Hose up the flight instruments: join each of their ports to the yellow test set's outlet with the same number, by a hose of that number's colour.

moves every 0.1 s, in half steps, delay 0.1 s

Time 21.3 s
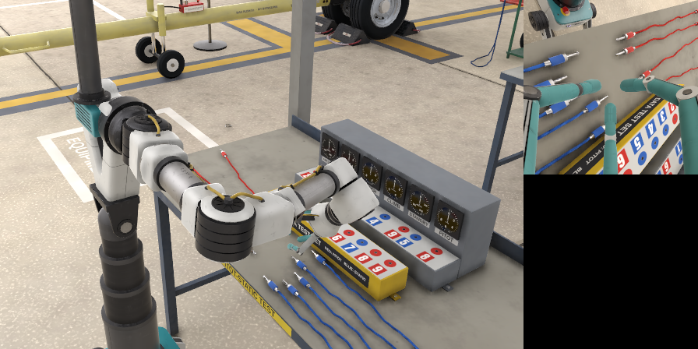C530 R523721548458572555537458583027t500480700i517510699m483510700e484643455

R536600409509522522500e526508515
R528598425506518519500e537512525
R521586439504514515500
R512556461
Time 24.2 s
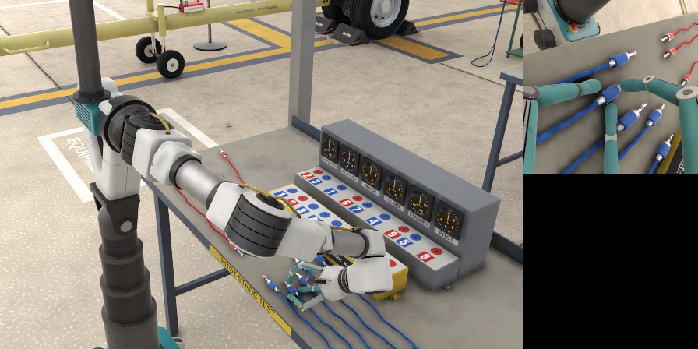C530 R523750538445562556540461583027t500480699i517510699m483510700e498648465

R496500500t500504500i496498500m504497500
R497502501t500505500m504497500
R497502501t500505500i496498500m504497500
Rt500504500i496498500m504497500
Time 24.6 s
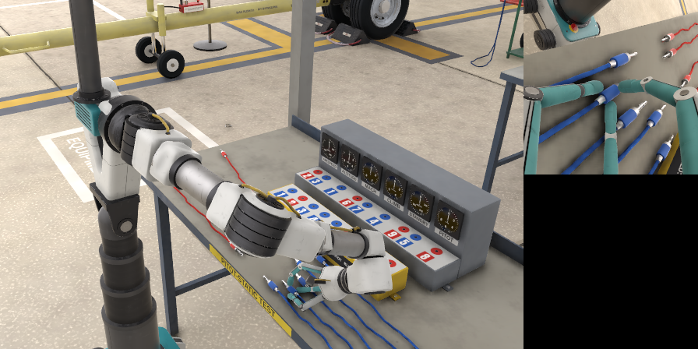C530 R523751537445562556540461583020t500484699i514508699m486508700e498648465

Rt500499500i496498500m500499500
Ri496498500
Rt500502500i499499500m503497499
Rt500506499i495497498m509494497
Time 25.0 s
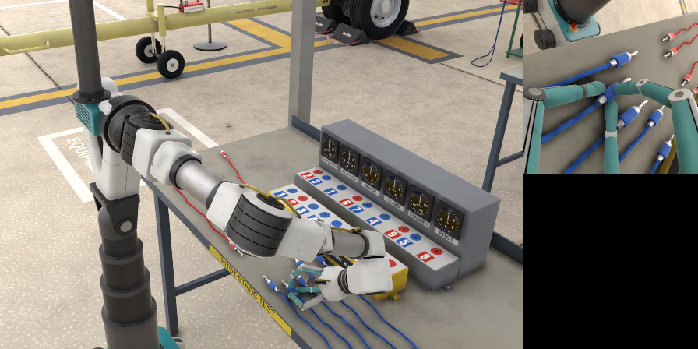C530 R523751537445562556540461583015t500485699i510506699m487508700e498648465

Rt500509497i492495496m513492495
Rt500509497i491495496
Rt500509497
hold
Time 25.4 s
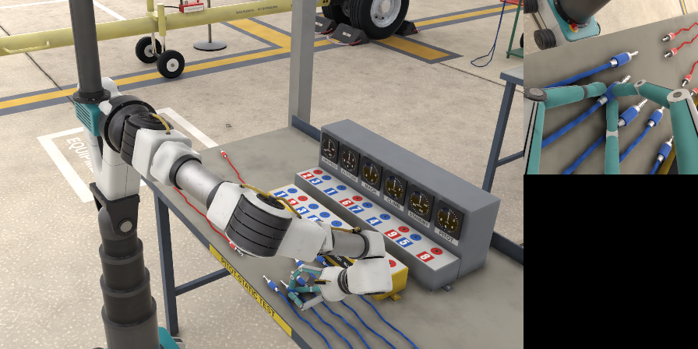C530 R523751537445562556540461583011t500487699i508504698m489509699e498648465

hold
hold
R491458509
R484416523
